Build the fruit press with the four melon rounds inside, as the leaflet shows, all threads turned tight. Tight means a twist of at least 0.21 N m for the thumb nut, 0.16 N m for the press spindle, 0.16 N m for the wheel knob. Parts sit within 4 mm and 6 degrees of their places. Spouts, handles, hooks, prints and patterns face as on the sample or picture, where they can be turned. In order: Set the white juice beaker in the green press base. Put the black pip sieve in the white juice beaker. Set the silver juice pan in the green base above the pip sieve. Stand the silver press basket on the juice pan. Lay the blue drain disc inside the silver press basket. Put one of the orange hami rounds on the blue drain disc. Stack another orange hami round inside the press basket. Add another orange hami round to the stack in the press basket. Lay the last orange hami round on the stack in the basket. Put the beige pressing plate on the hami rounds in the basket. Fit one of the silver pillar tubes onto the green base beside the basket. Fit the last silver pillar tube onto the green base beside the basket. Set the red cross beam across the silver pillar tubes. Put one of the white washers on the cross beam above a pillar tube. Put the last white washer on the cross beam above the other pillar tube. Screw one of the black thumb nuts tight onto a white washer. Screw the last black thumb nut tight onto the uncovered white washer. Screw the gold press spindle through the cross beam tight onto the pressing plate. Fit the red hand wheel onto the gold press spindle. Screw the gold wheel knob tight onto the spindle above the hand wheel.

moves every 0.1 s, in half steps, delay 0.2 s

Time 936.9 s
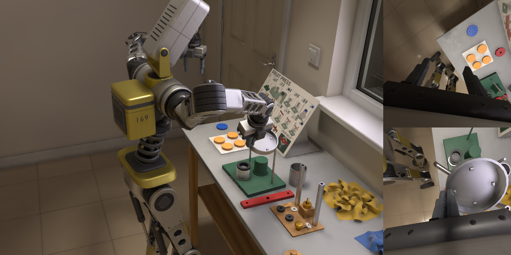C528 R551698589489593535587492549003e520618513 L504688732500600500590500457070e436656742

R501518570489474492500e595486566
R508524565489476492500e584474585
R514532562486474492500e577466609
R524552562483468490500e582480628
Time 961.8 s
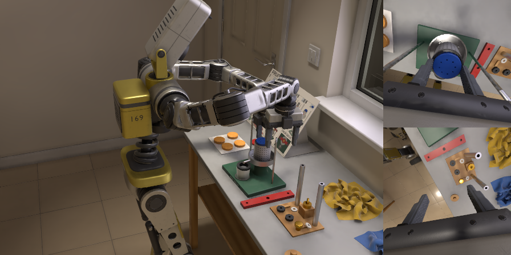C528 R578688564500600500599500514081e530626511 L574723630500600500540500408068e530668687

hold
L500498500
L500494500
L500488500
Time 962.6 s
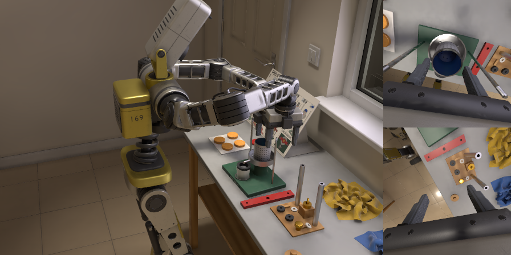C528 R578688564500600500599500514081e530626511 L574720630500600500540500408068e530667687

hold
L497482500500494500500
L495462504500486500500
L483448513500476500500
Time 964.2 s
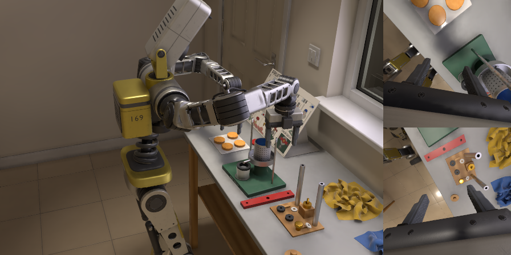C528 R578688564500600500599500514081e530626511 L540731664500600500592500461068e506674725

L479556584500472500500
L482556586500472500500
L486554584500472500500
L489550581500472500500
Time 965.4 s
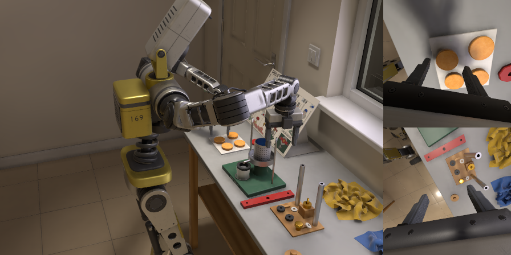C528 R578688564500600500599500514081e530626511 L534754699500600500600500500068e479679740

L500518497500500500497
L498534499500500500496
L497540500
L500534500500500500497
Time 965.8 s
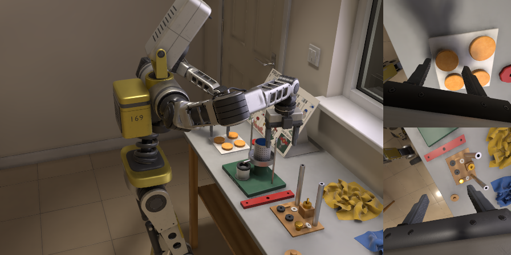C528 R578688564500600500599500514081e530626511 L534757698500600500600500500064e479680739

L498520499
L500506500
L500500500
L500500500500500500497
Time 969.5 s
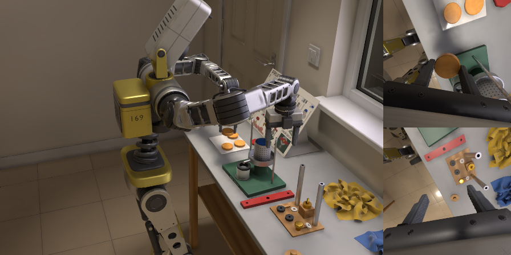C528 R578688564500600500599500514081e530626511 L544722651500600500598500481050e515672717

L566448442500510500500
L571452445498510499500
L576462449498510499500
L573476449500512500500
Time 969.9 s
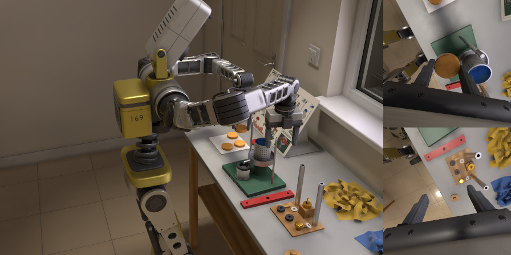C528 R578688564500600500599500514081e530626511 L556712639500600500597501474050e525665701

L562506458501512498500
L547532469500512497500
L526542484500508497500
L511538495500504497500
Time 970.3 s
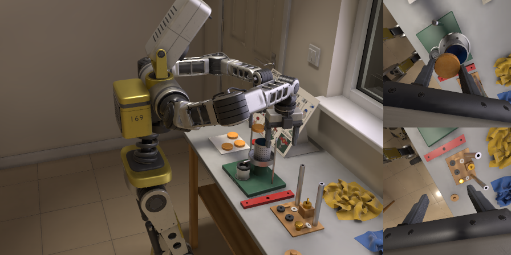C528 R578688564500600500599500514081e530626511 L572711628499600500594501465050e530663686

L503524500
L500508500500502500500
hold
hold
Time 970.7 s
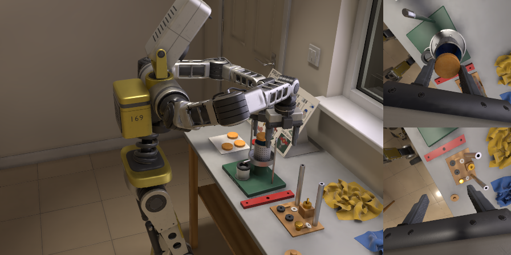C528 R578688565500600500599500514081e530626511 L573716628500600500593500463050e530666685

L505514511
L508528516
L506532512
L501526506
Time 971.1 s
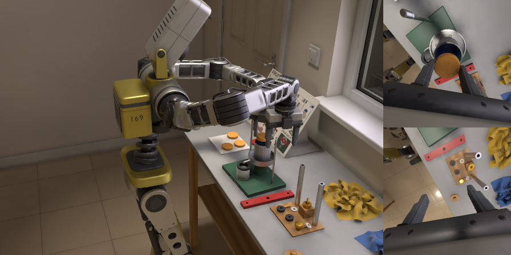C528 R578688564500600500599500514081e530626511 L574718629500600500593500462050e530667686

L500514500
L500504500
hold
hold
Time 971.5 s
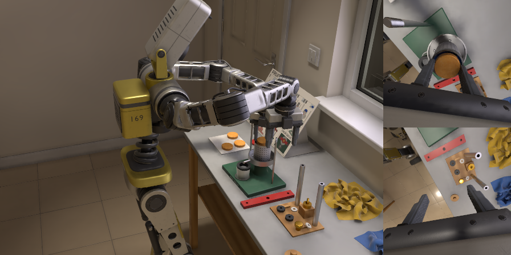C528 R578688564500600500599500514081e530626511 L574723630500600500593500462050e530669687

L500500500500500500514
hold
hold
hold
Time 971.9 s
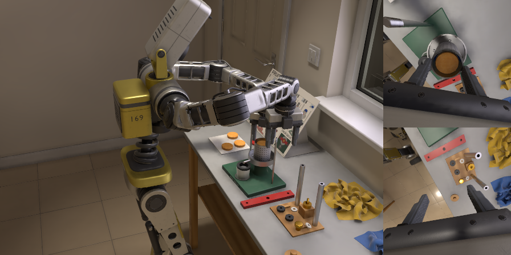C528 R578688564500600500599500514081e530626511 L574723630500600500593500462064e530669687

L500496500
L500488500
L500484500
L500484500
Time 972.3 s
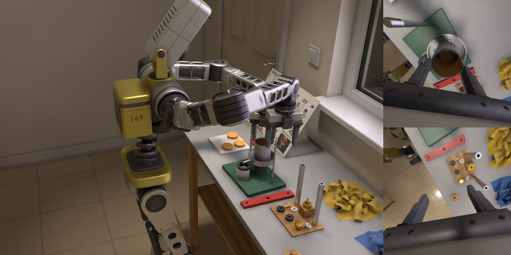C528 R578688564500600500599500514081e530626511 L574721630500600500593500462064e530668687

L500486500
hold
hold
hold
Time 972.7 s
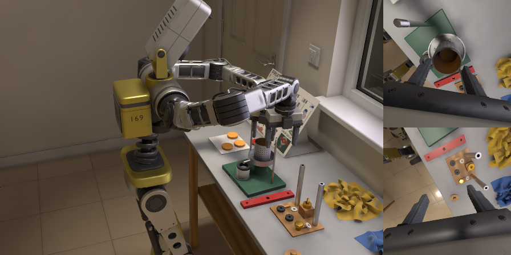C528 R578688564500600500599500514081e530626511 L574719630500600500593500462064e530667687

L500500500500500500460
L500500500500500500460
L500500500500500500466
hold
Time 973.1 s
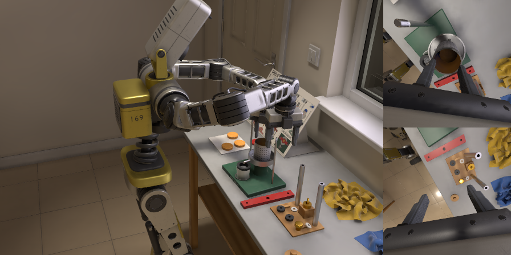C528 R578688564500600500599500514081e530626511 L574719630500600500593500462013e530667687

hold
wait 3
L500518500
L501540498
L501554498
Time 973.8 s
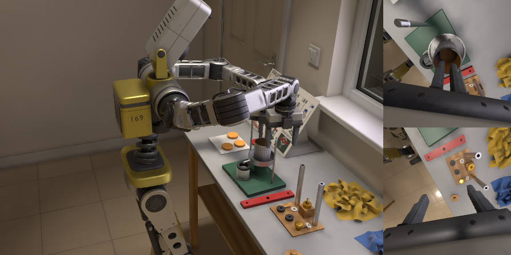C528 R578688564500600500599500514081e530626511 L574720630500600500593500462012e530668687

L500558500
L500556500
L500550500
L500534500
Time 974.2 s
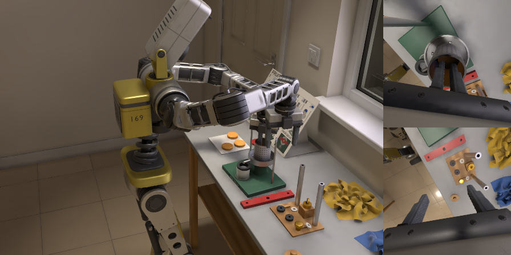C528 R578688564500600500599500514081e530626511 L574734630500600500593500462012e529674686

L500518500
L500508500
hold
L498504503
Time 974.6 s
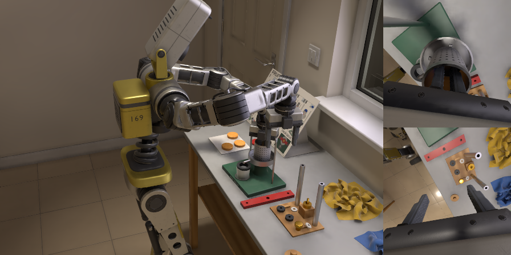C528 R578688564500600500599500514081e530626511 L574737630500600500593500462012e529676685

L495504504
hold
L498500503
L499482502
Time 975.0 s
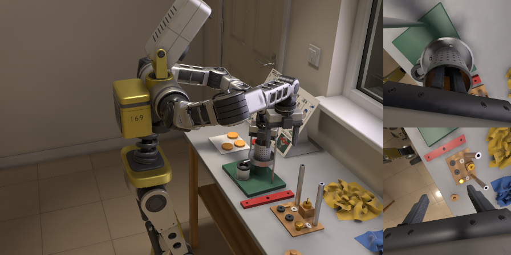C528 R578688564500600500599500514081e530626511 L574737630500600500593500462012e529676686

L499460502
L500440500
L500432500
L500440500
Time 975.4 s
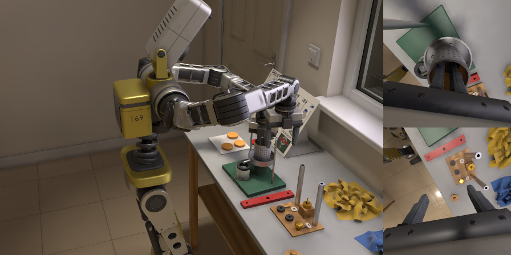C528 R578688564500600500599500514081e530626511 L574730630500600500593500462012e529673687

L500456500
L500476500
hold
hold
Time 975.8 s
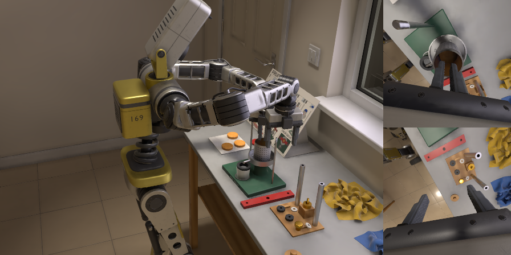C528 R578688564500600500599500514081e530626511 L574720630500600500593500462012e530667688

hold
L488488506500500500540
L472478515500500500540
L447478529500502500535
L424484541499504502500
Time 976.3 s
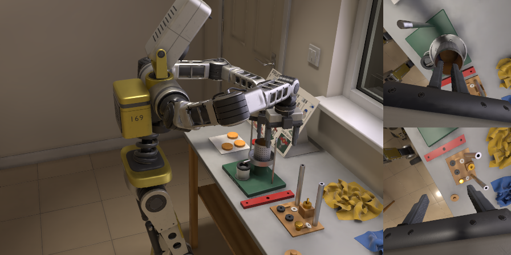C528 R578688564500600500599500514081e530626511 L571717632500600500593500462052e529666691

L412490550499504502500
L410496556502504501500
L419498568502504501500
L433498580499504502500
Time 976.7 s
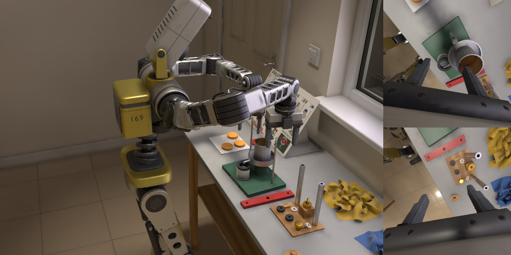C528 R578688565500600500599500514081e530626511 L553715642501600500591499460068e522667707

L455498593499504502500
L474500602500504503500
L491512602502504501500
L500528596502504501500
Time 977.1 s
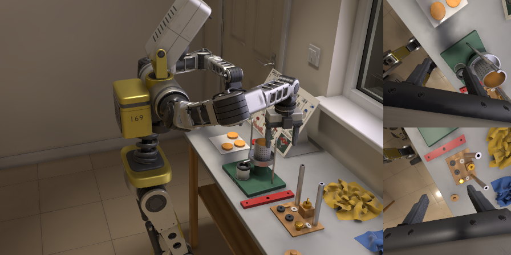C528 R578688565500600500599500514081e530626511 L543714659501600500590499457068e508667725

L503556578500506500500
L504580560500506500500
L502596541502504501500
L503600527502504501500
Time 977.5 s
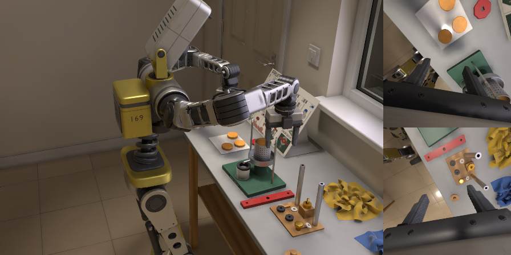C528 R578688565500600500599500514081e530626511 L542726679500600499588500453068e495672734

L501598516500504500500
L500592510
L499570504501502498500
L500546500501502498500
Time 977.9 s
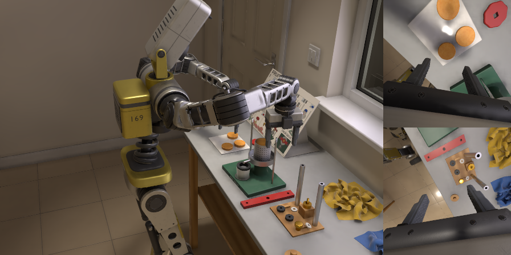C528 R578688564500600500599500514081e530626511 L543745683499600500587500451068e492681734

L501522498
hold
L500500500
hold
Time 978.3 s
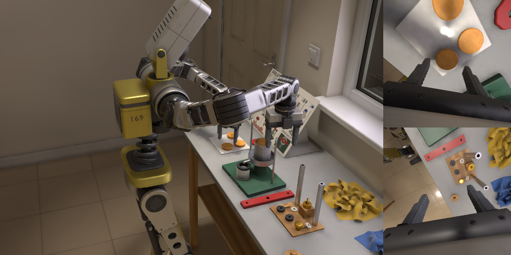C528 R578688564500600500599500514081e530626511 L543754683500600500587500450068e492684733

L500502500500500500497
L499516502500500500496
L499532502e504506495
L499538502500500500497
L500534500
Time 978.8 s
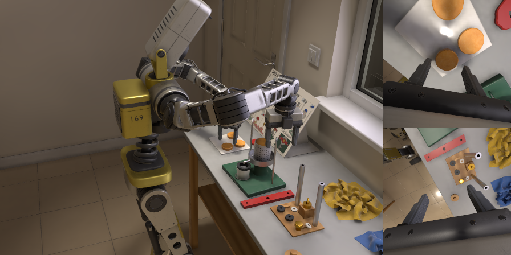C528 R578688564500600500599500514081e530626511 L542756684500600500587500450064e492684732

L500520500
hold
L500500500
L500500500500500500497
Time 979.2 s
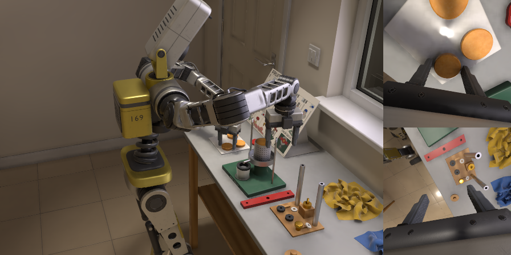C528 R578688564500600500599500514081e530626511 L542762684500600500587500450061e492686731

hold
L500500500500500500497
hold
L500500500500500500497
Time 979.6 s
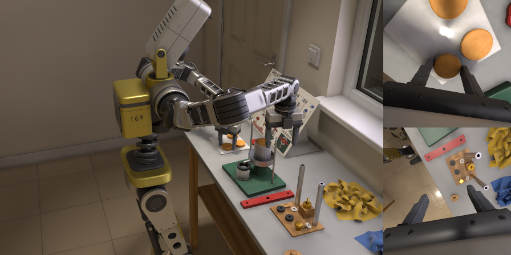C528 R578688564500600500599500514081e530626511 L542762684500600500587500450055e492686731

hold
L500500500500500500497
hold
hold
hold
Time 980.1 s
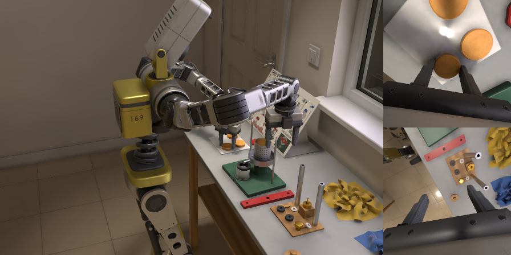C528 R578688564500600500599500514081e530626511 L542762684500600500587500450050e492686731

L500480500
L500458497
L498446482500502500500
L496440460
L497434436500502500500
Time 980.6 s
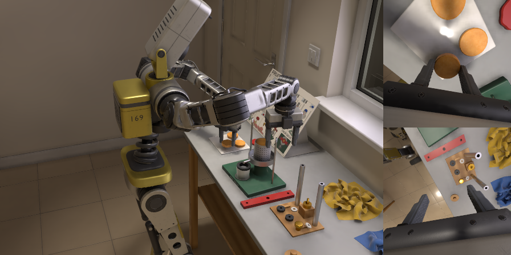C528 R578688565500600500599500514081e530626511 L542754682500600500586500450050e493684732

L494432419500504500500
L494432412
L498434410499504502500
L509434413e567476445
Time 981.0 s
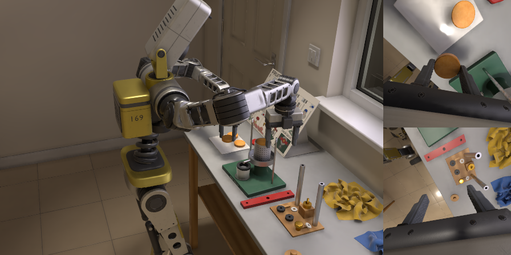C528 R578688564500600500599500514081e530626511 L541739666500600500585500448050e502681727

L521432416500504500500
L534430421
L547430428500504500500
L560432437
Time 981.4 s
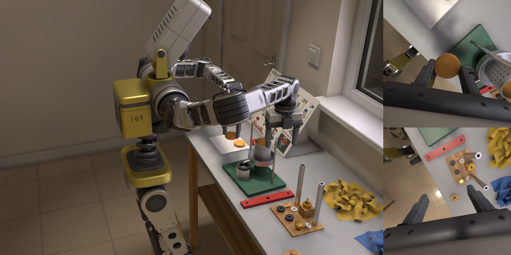C528 R578688564500600500599500514081e530626511 L546724647500600500584500446050e517675713

L570434444500504500500
L578444450
L580458454498504499500
L567492462498504499500
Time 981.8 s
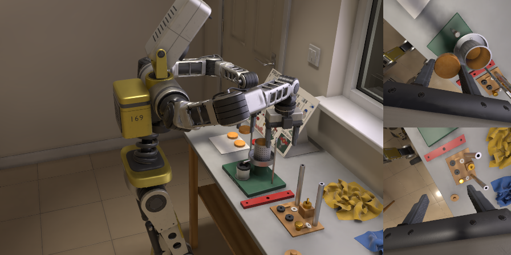C528 R578688564500600500599500514081e530626511 L561710634499600501582501443050e527666697

L553524471498504499500
L531542485
L514542495501502498500
L503526500501502498500
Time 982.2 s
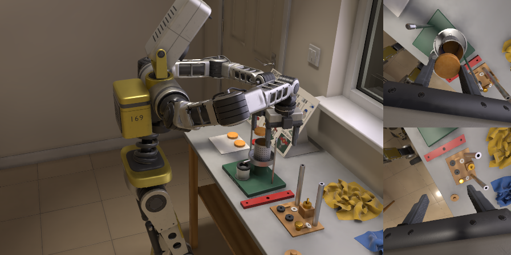C528 R578688564500600500599500514081e530626511 L572714628499600500581501441050e530666686

L500510500
hold
hold
L507514507
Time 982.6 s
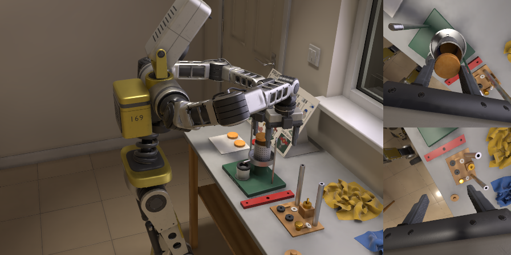C528 R578688564500600500599500514081e530626511 L572716628500600500580500440050e530667686

L512528514
L509532511
L504526505
L500514503
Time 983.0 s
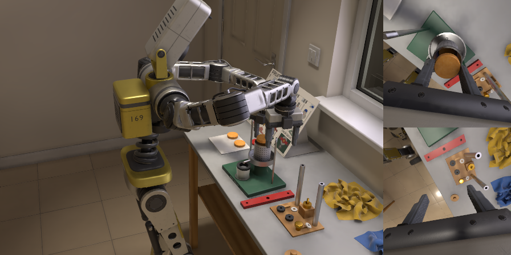C528 R578688565500600500599500514081e530626511 L574722630500600500580500440050e530670686

L500504500
hold
hold
L500500500500500500513
hold
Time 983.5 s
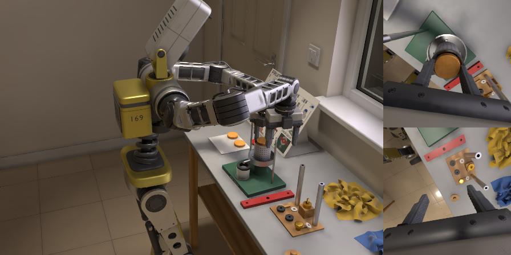C528 R578688564500600500599500514081e530626511 L574723630500600500580500441050e530671686

hold
hold
L500498500
L500492500
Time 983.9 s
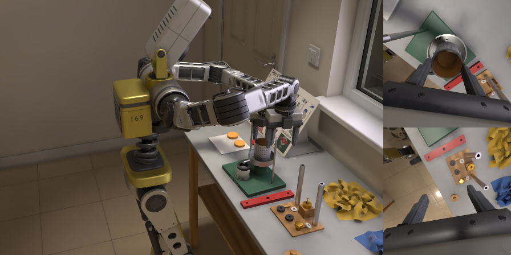C528 R578688564500600500599500514081e530626511 L574723630500600500580500440063e530671686

L500486500
L500484500
L500484500
L500490500
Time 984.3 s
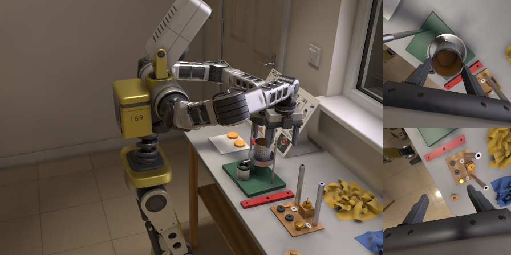C528 R578688564500600500599500514081e530626511 L574720630500600500580500440063e530669686

L500496500
hold
hold
L508496513500498500504
L517492532500496500500
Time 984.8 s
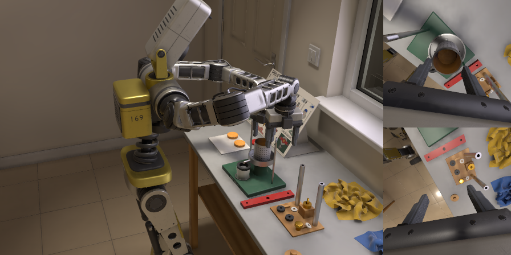C528 R578688564500600500599500514081e530626511 L574719630500600500580500440063e530669686

L530500554500492500500
L542512572500490500500
L548524584500492500500
L548528587500492500500
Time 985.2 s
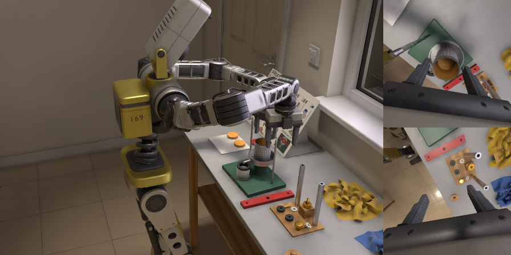C528 R578688564500600500599500514081e530626511 L579719639500600500583500444067e529668691

L547532588500490500500
L542534589500490500500
L525538592501490498500
L508540592501490498500
